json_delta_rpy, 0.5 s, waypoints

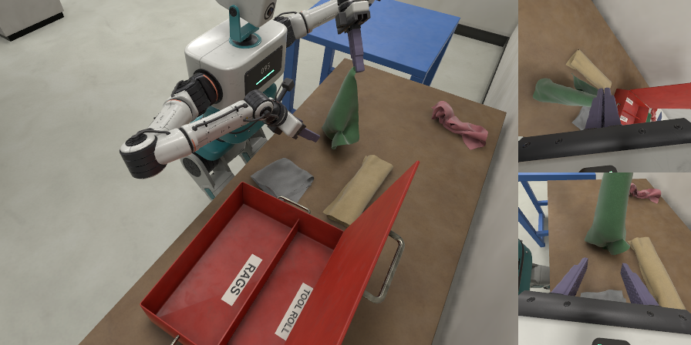R 353 -64 160, 23 67 -70, 95 -32 0, 71. L 412 99 318, 54 -45 -71, 52 -48 70, 2. Base. Camera 704 -803 904, -38 53 -76, 81 59 1

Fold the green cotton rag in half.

{"right": {"position": {"x": 7.6, "y": 10.8, "z": -4.6}, "rotation": {"roll": -4.3, "pitch": 2.2, "yaw": -7.3}}, "left": {"position": {"x": -12.3, "y": 9.0, "z": -45.3}, "rotation": {"roll": 2.1, "pitch": 5.4, "yaw": -1.6}}, "base": {"forward": -0.1, "left": 0.0, "turn_left": 0.0}}
